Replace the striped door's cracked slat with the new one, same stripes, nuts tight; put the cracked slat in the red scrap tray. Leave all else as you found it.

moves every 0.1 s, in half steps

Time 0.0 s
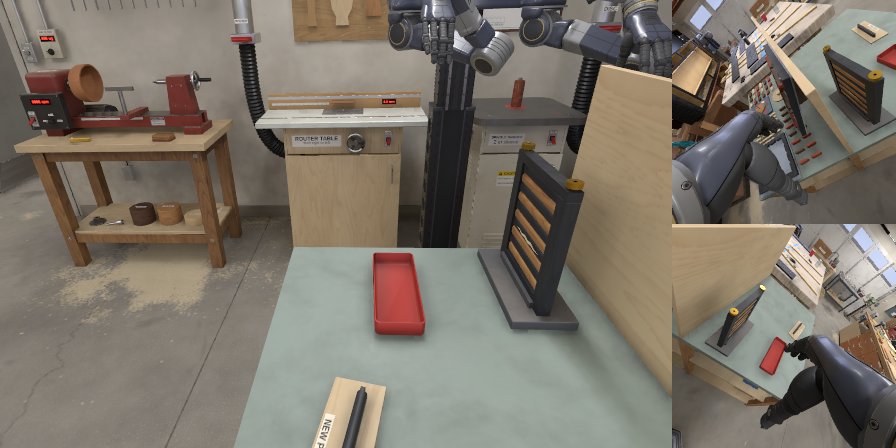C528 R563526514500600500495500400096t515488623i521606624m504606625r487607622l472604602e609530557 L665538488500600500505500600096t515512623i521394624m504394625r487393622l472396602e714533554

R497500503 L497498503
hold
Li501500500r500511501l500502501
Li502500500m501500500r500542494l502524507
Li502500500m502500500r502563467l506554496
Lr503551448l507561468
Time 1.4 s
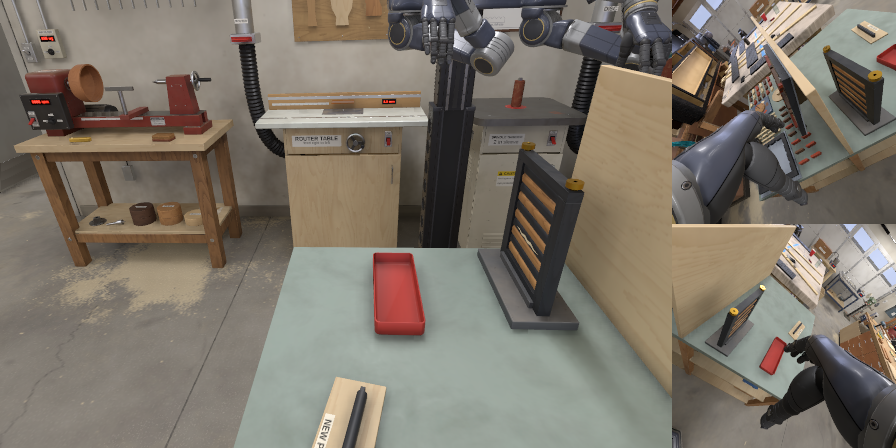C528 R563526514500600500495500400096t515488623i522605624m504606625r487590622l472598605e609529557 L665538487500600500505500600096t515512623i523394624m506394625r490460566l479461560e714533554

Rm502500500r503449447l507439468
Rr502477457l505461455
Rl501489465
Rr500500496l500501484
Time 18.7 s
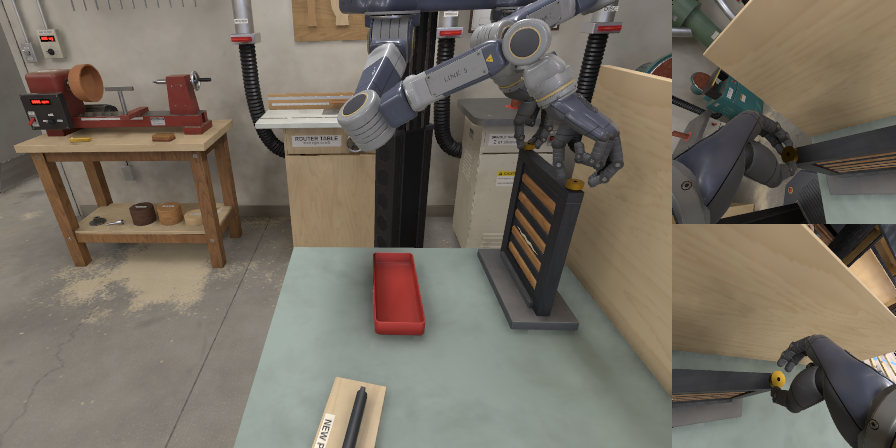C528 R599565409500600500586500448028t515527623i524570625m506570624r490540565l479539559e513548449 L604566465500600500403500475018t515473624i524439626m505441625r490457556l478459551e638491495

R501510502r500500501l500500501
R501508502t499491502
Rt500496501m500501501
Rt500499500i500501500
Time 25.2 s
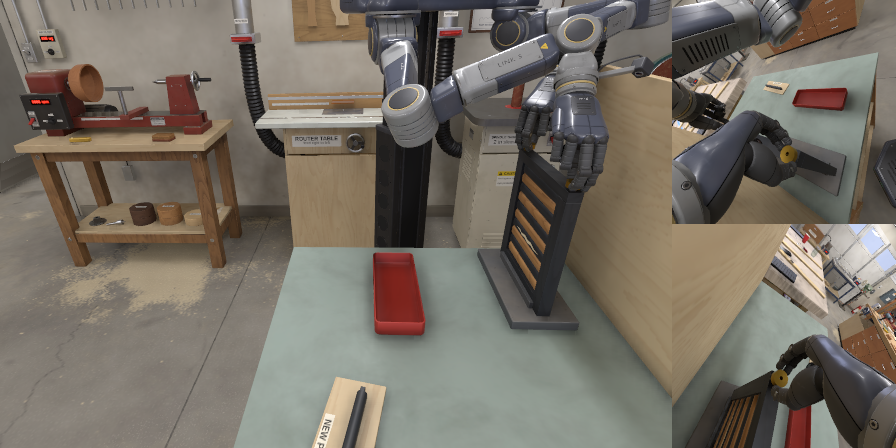C528 R599566409500600500479500402024t515525625i523565626m507563626r490540566l479539560e533545445 L603566464500600500572500569023t515474625i524435625m506437626r490460566l478461559e686502525

Ri500495500m500499500 Li500504500m500501499
Ri500493499m500501499 Lt500498500i500500499m500502499
R498500504500496500500i500493499 L501500504500498500500t501490498i500502499m500505498r500500499l501500499
R501498504500482500500t501507499i500497499m500495499e482498499 L501500504500482500500t502484496i499505498m499508497r500500497l501500497
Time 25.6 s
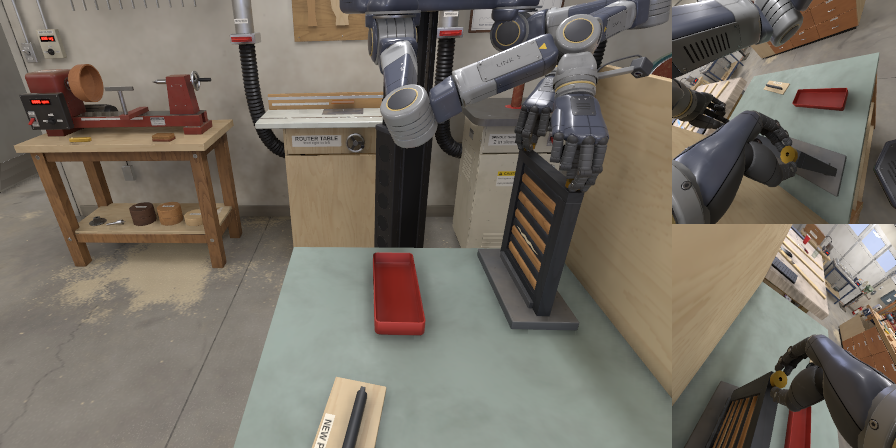C528 R599566409500600500481500402023t515524625i524561626m507563625r490540566l479539560e532545445 L603566464500600500571500571020t515473624i524436625m507438625r490460565l479461559e686502525

R501498504500464500500t501515497i499495498m499491498r500500498l500500498 L500498503500462500500t501490498i499504500m499505498
R498498504500446500500t502522494i498491496m499489496r500500497l501500497 L498500504502446499500t501490498i499505499m500506498r500500497e487482487
R498498504500436500500t501516496i498492497m499493497 L498500504502436499500t501488497i499506499m500506498r500500497l500500498e488518476
R500498503500428500500i498490497m500493497r500500497l501501497 L498500504500426500500t502486496i499507498m500507497l500500498
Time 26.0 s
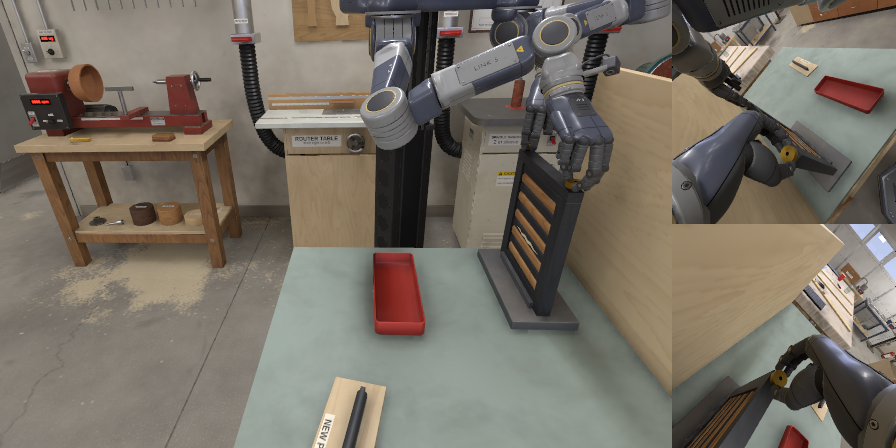C528 R599566409500600500523500403019t516527625i524562626m506561625r490540563l479539557e523546446 L603566464500600501536499593019t514472624i524437625m506439625r490460561l479460556e684499522

R500498503500420500500t500517495i498489497m500492497r500500497e442508514 L500498503500418500500t503484495i499508497m500509496r500500497l500499498
R500498503499414498500t500519494i499488496m500491496l500500498 L500498503500414500500t504482495r500500497l501499498
R498498504499412498500t500517495i499489497m500492497r500500497l500500498 L498500501499412498500t504482494i498509497m499510496l500499498
R498498504500412500500t500519494i498488496m500491496l500500498 L498498501499412498500r500499498l500499498
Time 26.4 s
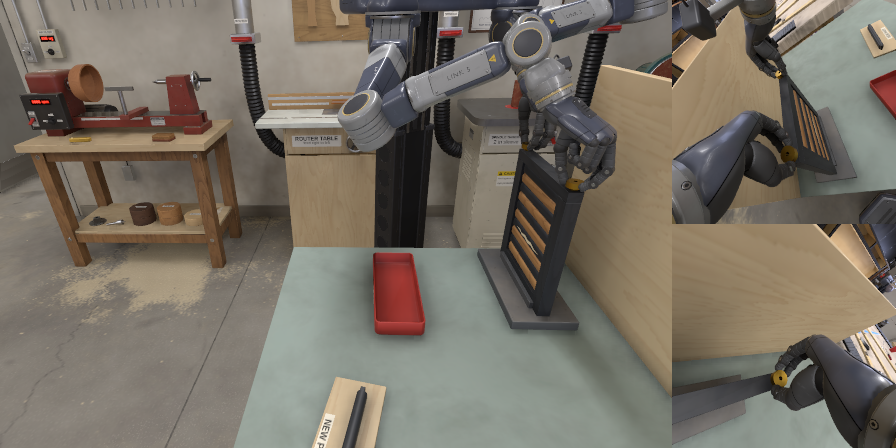C528 R599566409500600500577500436019t515528624i524562626m506561626r491540559l479540554e512548449 L604566464500600500473500596018t514472624i523438625m506440625r490460558l479459553e673498511

R500498503500412500500t501519494m500490496r500501497l500501498 L500498503500412500500t504481494m499509496l500499498e424494443
R498498504500414500500l500501498 L500498503502412499500e419490450
R498498504500414500500m499490495r499501498 L500498503502412499500i499508498m500508497r499499499l500499499e422496458
R498498504500412500500t501519494r499501499l500501499 L500498503502412499500e428488468
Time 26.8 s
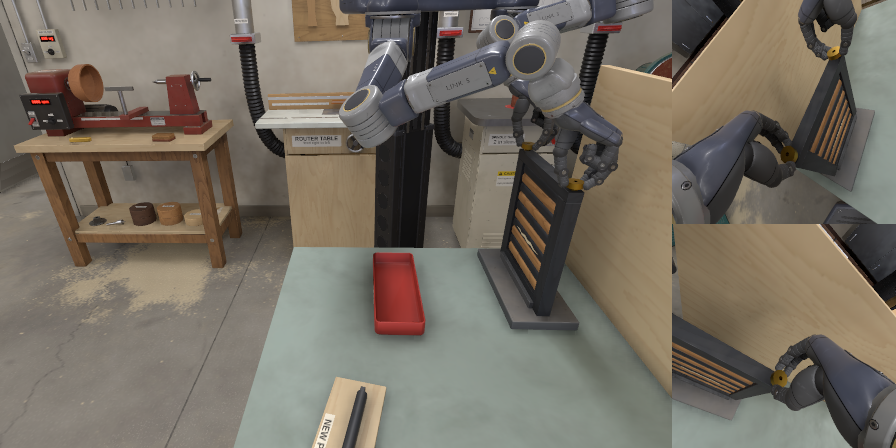C528 R599566409500600500600500496019t515528624i524562626m506561625r490541557l479541552e513545447 L604566464500600500420500560018t514472624i523438625m506440625r490459557l478458551e657497500

R499498506500412500500 L500498503502412499500e430480477
R498498504501412502500 L500500503500410500500r500498499e435478483
R498498504501412502500r500502499 L500498503500410500500e440476489
R498498504500422500500 L500498503500422500500e452478495
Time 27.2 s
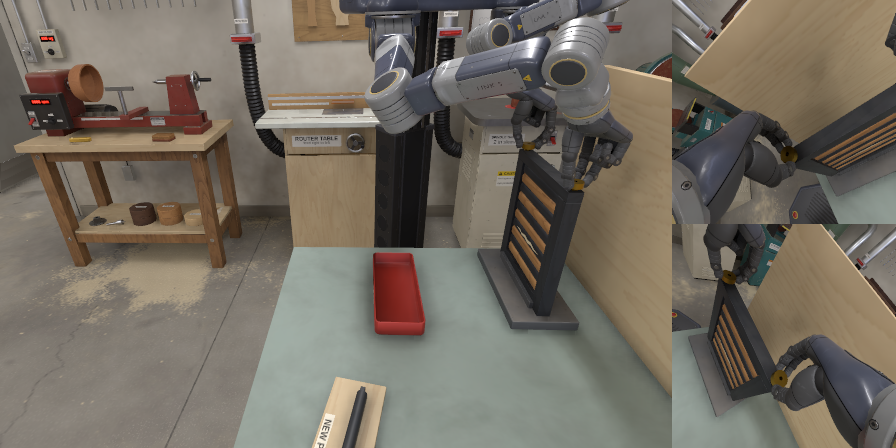C528 R599566409500600501582499557019t515528624i523562626m506561625r490543556l478542551e525537442 L603566465500600499400500498018t513472624i523438625m506440625r490457556l478458551e643492496

R498498504500440500500 L501498502501440502500e468484498
R498498504498462501500t500517495m500491496l500500499 L501498502501460502500
R498498504498482501500t500513497i499491497m500493497
R498498504
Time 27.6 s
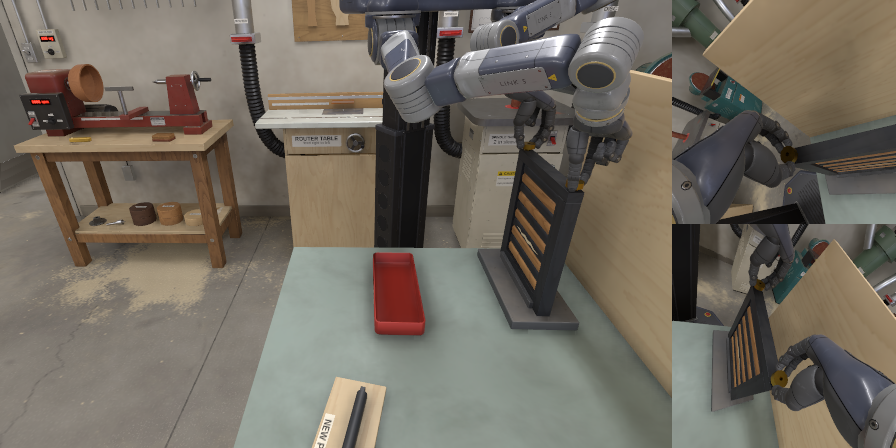C528 R599566409501600501566499575019t514527624i524562626m506561625r490543556l478542551e534532441 L603566465500600500403500475018t513472624i523438625m506440625r490457556l478458551e638491495

Rt501515496i499490497m500491497
Rt501518495i498489496m500490496
Rt502519494 L500498503500500500500t506480494i499508497
hold
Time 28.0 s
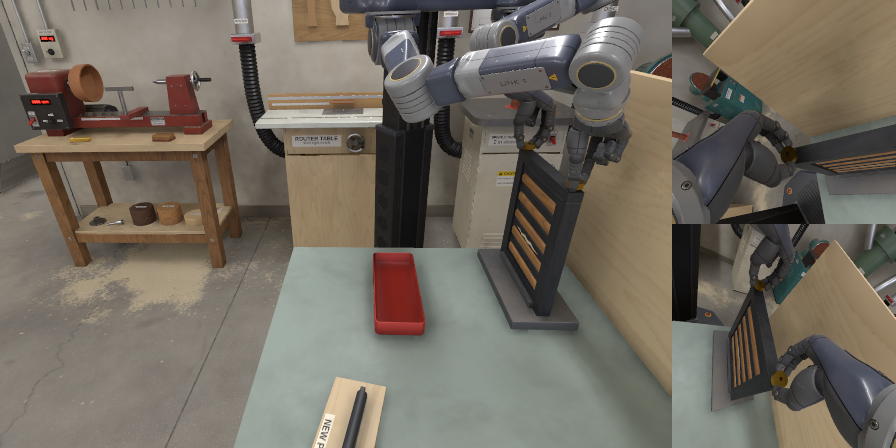C528 R599566410501600500566499575019t514527624i524561625m507561626r490543556l478542551e534532441 L603566465501600499403500475018t514472624i523438625m506440625r490457556l478458551e638491495

hold
hold
R498498504498506501500t501511497i499493498m499494497 L501500502501504502500t503488497i499505498m500505498
R500498503498514501500t500502500i500499500m500499500 L503500500501510502500t500498500i500501500m500501500
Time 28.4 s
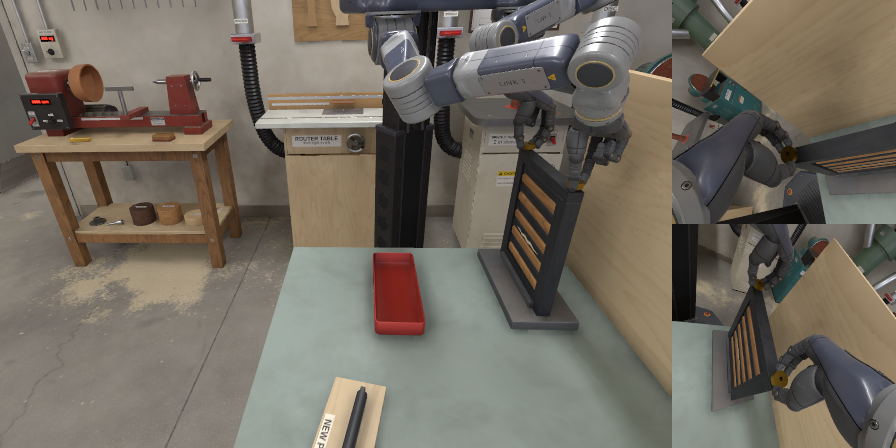C528 R599566410500600500568500574020t513527624i524561626m506561625r490543556l478542551e534532441 L603566465500600500403500477019t514473624i523437625m506440625r490457556l478458551e638491495

R500498503500526500500t500499500i500501500m500501500 L503498500501524502500t500501500i500499500m500499500
R500498503500540500500t501498500i500503500m500502500 L503498500501540502500t500502500i500497500m500497500
R500500500500560500500t501497500i500504500m500503500 L501500502500560500500t500503500i500496500m500496500e518478513
R500500500500578500500t501495500i500508500m500508500r500499501l500499501 L500500503500576500500t500504499i500495500m500492499r500501501l500501501e535486515
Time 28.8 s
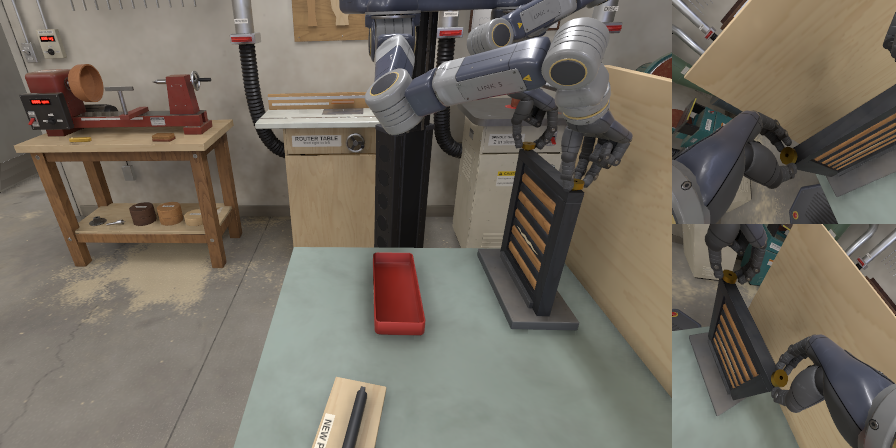C528 R599566409500600500590500545027t514524624i524565626m507566626r490543556l478542551e526538442 L604566464500600500401500513026t514476624i524434625m506436626r490457556l478458551e641488497

R500498503500586500500t501497500m500508499r500500503l501497503 L500500503501584502500t501504500m500492500r500500503l500500503
R501496504500586500500t501500500r500499504l500499504e445528521 L500500503501586502500t501501500i500497500r500501504l500501504e560498521
R504496505500584500500i500501500m500501500r500498507l501499503 L501500504500586500500t501499500m500498500r500502507l501502506e572514522
R503498503500586500500m500499500l501500505 L501500504500584500500e583534523
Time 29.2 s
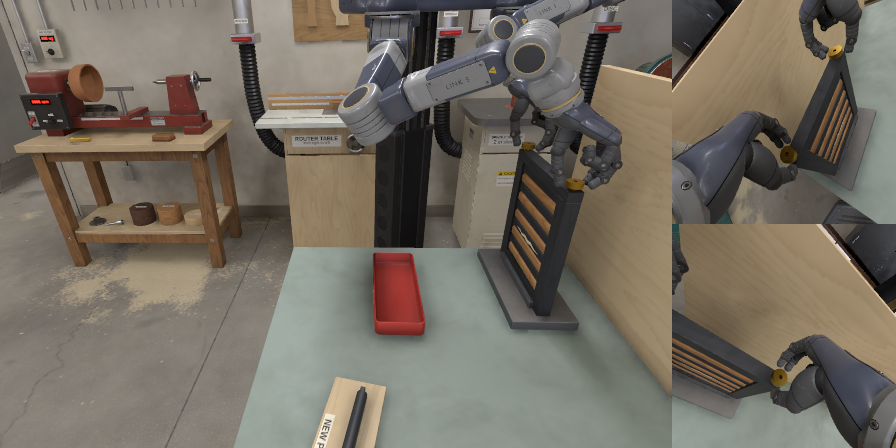C528 R599566409499600500598501482034t514522624i524571626m507572625r490541562l478539555e513544447 L603566464500600501429500571033t515478624i524430625m506429625r490459562l478460557e653488501

R503500503502586499500r500500503 L501498502498584501500r500501504l500501502
R501498502502586499500m500499500r500500502l500500503 L501498502498586501500r500500502l500500502
R501498502500586500500r500500502l500500502 L500500503500586500500r500500502
R501498504500586500500 L498500504500584500500e572510557
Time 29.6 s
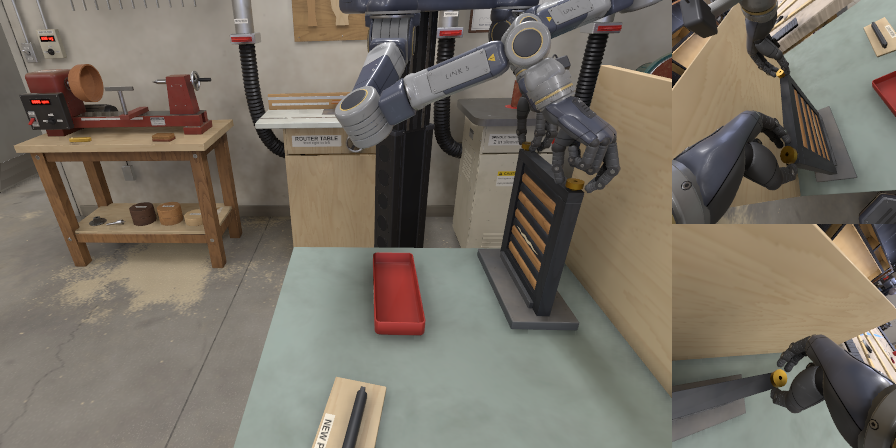C528 R599566409500600500567500426033t514523624i524571626m507571625r490541565l479539559e511546448 L603566464500600501486499599032t515477624i524430625m506429625r490460565l478460559e670492511

R500498503500586500500r500499501 L500500503500584500500l501501501e563506559
R501498502500584500500r500499501 L500498503500584500500
R501498502500578500500 L500498503501578502500
R500500503500574500500e560486485 L500500500500572503500e535524534
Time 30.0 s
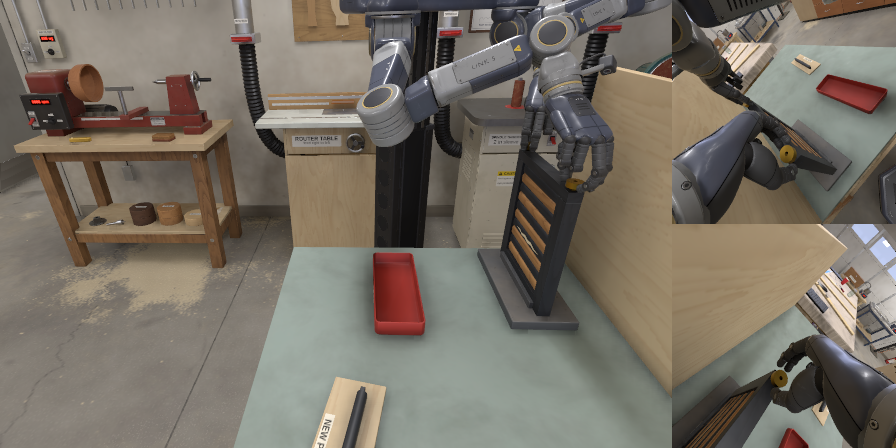C528 R599566409500600500513500401033t514523624i524571626m507571625r490540566l479539559e521545445 L603566464501600501545499589032t515477624i524430625m506429625r490460566l479461560e682495522

R498500501500564500500 L500500500500564503500
R498498501500552500500 L498498501498552501500
R498498501501536502500 L497498503498536501500
hold
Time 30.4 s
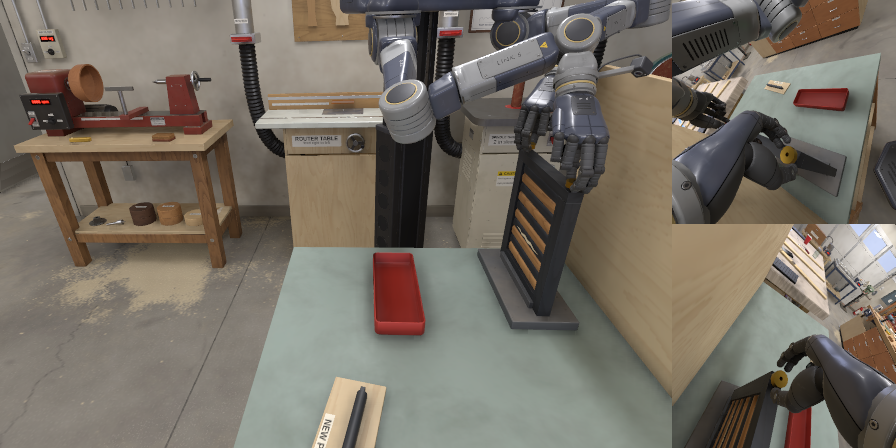C528 R599566409500600500479500402033t514523624i524571626m507571625r490540566l479539559e531543444 L603566464499600500572501569032t515477624i524430625m506429625r490460566l479461560e686502525

R498498504500504500500
hold
hold
Rt501505500i500494500m500495500 L500500503500502497500t500496500i500504500m500505500
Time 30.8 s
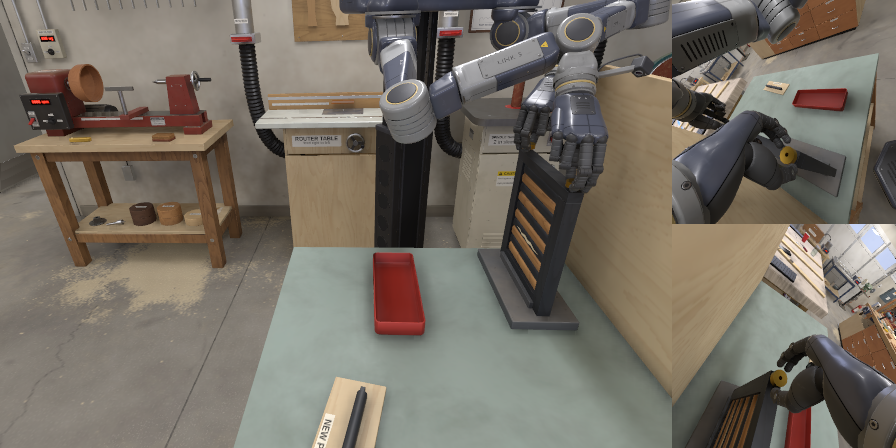C528 R599566409500600500478500402033t514523624i524570626m507570625r490540566l479539559e532543444 L603566464500600500572500569032t515477624i524430625m506430625r490460566l479461560e686502525

hold
Rt500505500i500494500m500495500
R498500501t500499500i500494500m500495500 Lt500497500i500504500m501505500
Rt500499500i500494500m500495500 Lt500497500m501505500
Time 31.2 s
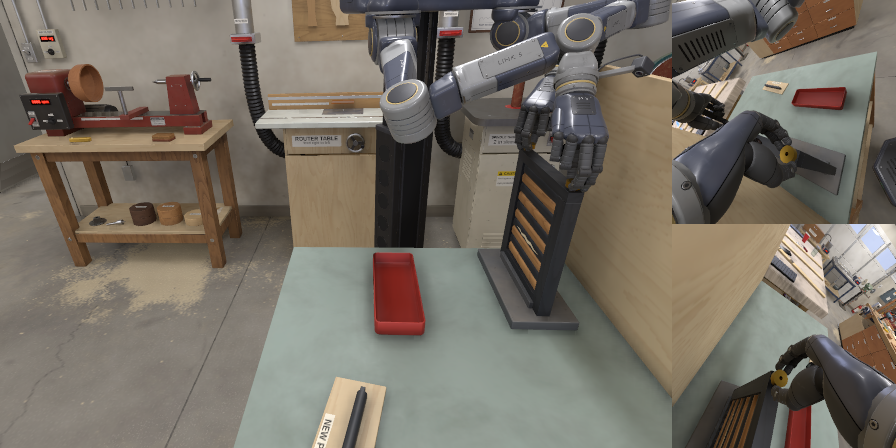C528 R599566409500600500478500402023t515525625i524563626m507564626r490540566l479539559e532543444 L603566464501600500573499569023t515473624i524435625m506435625r490460566l479461560e686502525

Ri500498500m500494500 Lt500500501i500504500m500505500
Rt501507499i499497499m500498499 Lt500498500i500501500m500502499
R501498504500496500500t501515497i499494498m499496498r500500498l500500498 L500500503500496500500t501489498i499503499m499504498r500500498l500499498
R501498504500480500500t502522494i498491497m499493496r500500497 L500500503500482500500t502481494i499506498m499507496r500500497l500500497
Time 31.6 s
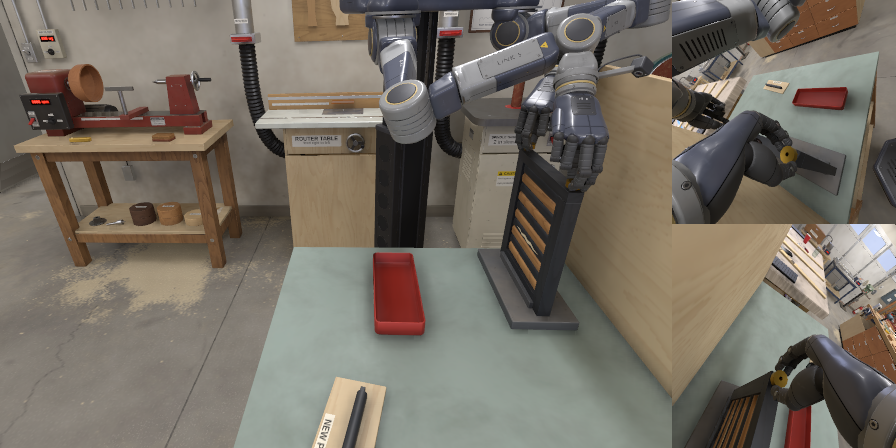C528 R599566409500600500479500402021t515526625i524562626m506562626r490540566l479539559e532543444 L603566464500600500572499569022t515473625i524436625m506437625r490460566l479461559e686502525

R500498503500464500500t502522493i498490496m499491496l501500497 L500498503500464500500t502480493i499508497m499509496l501500497
R498498501500448500500t501522493i498488496m500490496r500500497e453502505 L500500503500446500500t502480493i499510497m500510496r500500497l501500497e487482490
R498498501499436498500t501521494r500500497l501501498 L498500501500436500500t501488497i499508498m500507498r500500497e486516476
R498498501499426498500r500500497l501501498 L498498501500426500500l500500498
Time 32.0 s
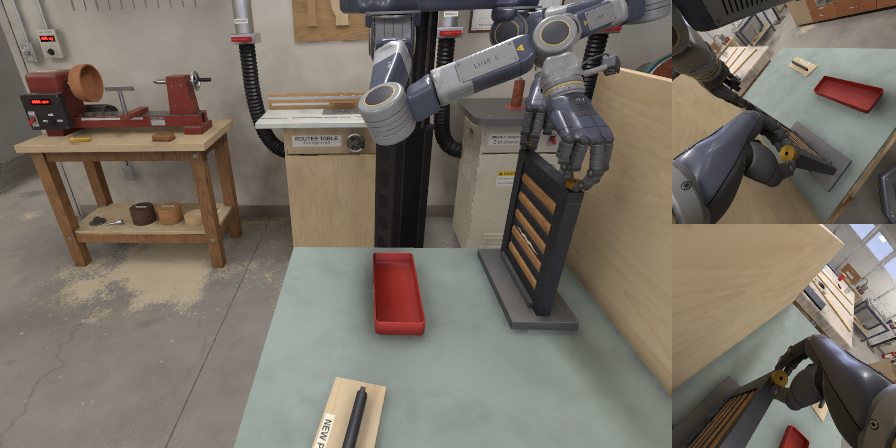C528 R599566409500600500523500403019t515528624i524561626m506562625r490540561l479540555e522544445 L603566464500600501536499593019t515471624i524437625m506438625r490460561l479461555e684499522

R498498501500418500500r500500497l500500498 L498498501500418500500t502485496i498508498m500508498r500500497l500500498
R498498501500414500500r500500497l500500498e450506515 L500500503500414500500t502482495m500508497l500500498
R498498501499414498500 L501500502500412500500t503480494i498509497m500509496r500499497l500499498
R500498503499414498500t500521493r500501498l500501498 L501498502502410499500l500499498e426496437
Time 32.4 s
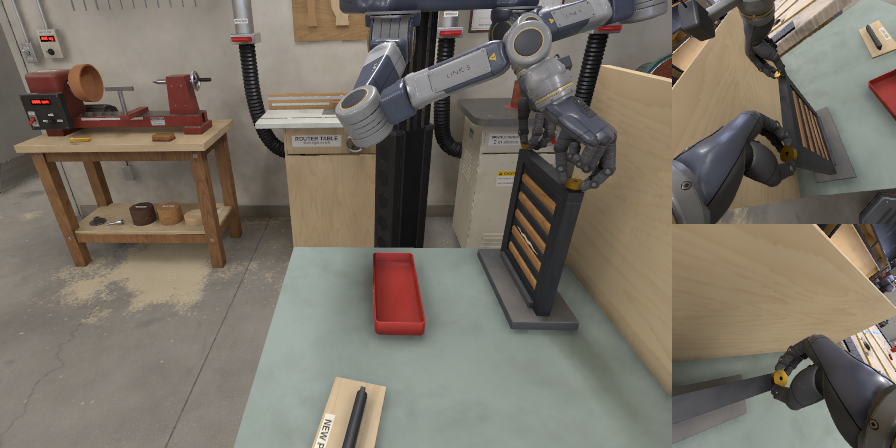C528 R599566409500600500577500436019t515528625i524561626m506562625r490540559l479540553e511545448 L603566464499600500473499596019t514472624i524437625m506438625r490460558l479460553e673498511

R500498503500414500500 L501500502502410499500e422494442
R498498501500412500500 L503500503502412499500m500508497r499499499l500499499e423492452
R500498503500412500500r499501499l500501499 L503498503502412499500e426498459
R500498503500412500500 L503500503502412499500e429488470
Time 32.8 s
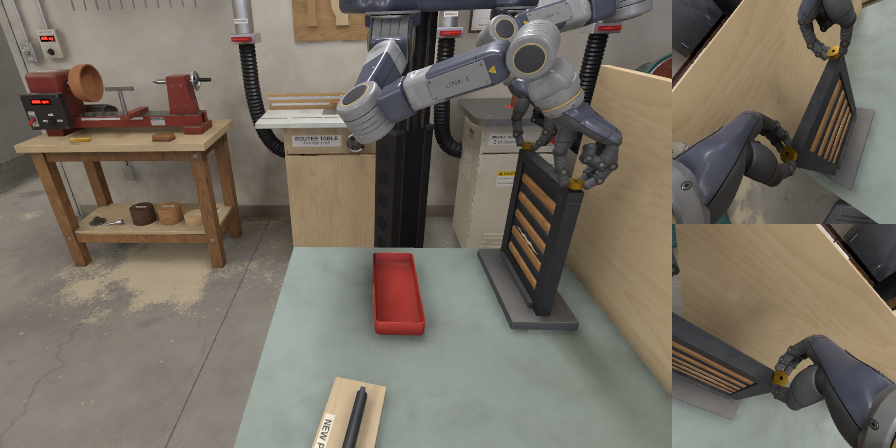C528 R599566409500600500600500496019t515528624i524561626m506563626r490541557l478541552e512543447 L603566464500600501419499559019t515472624i524437625m506438625r490459557l478459552e657497500

R500498503500412500500 L503500503500412500500r500499499l500499499e434478479
R500498503500412500500r500501499 L504498505500412500500e436476485
R500500503500412500500 L504500505500412500500e444474491
R501498504500422500500 L504500505501422502500e452478495
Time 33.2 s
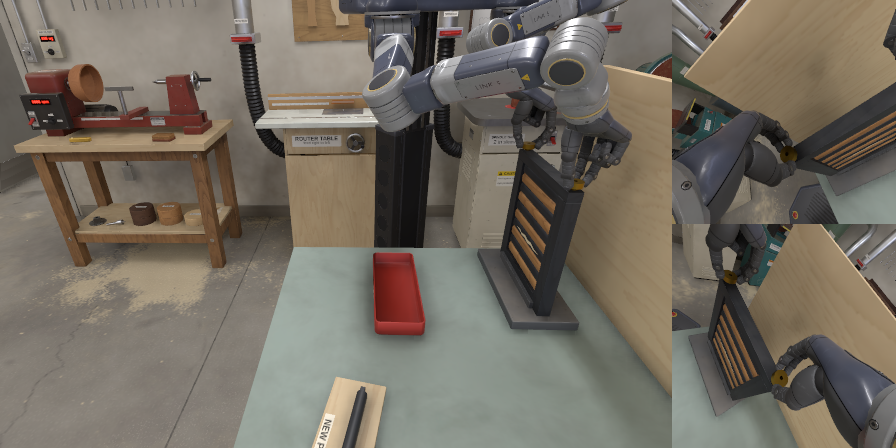C528 R599566409501600500582499558019t515528624i524562626m506563626r490542556l478542551e525536442 L603566465500600499400500499019t515472624i524437625m506439625r490458556l478458551e643492496

R501498504500440503500 L503498503501438502500e468484498
R501498504500462503500 L503498503501460502500
R501498504501482502500 L503498503501482502500
hold
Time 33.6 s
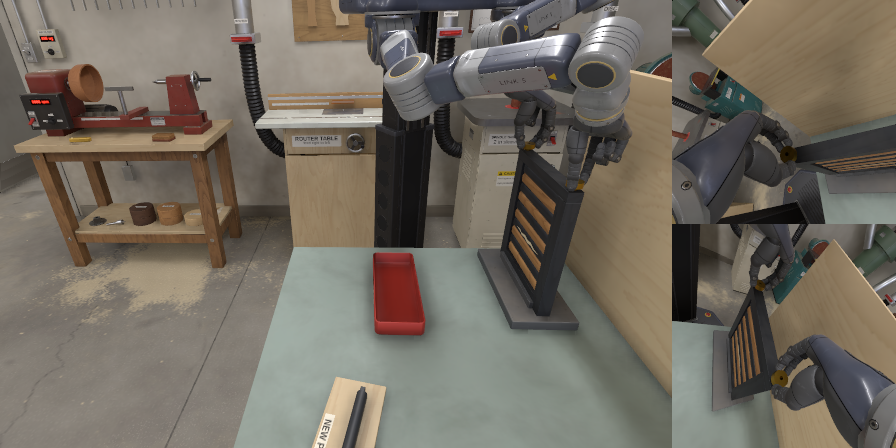C528 R599566409500600501566499575019t515528624i524561626m506563626r490542556l478542551e534531441 L603566465500600500403500475019t514472624i524437625m506438625r490458556l478458551e638490496

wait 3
L503500503500500500500
hold
hold
R501498504498506501500t500515495i499491497m500492496r500501500 L503498503500504500500t503485496i498507498m500506498r500499500
R501498504498512501500t500505499i500497499m500497499 L503498503500512500500t501495499i499502499m500502499
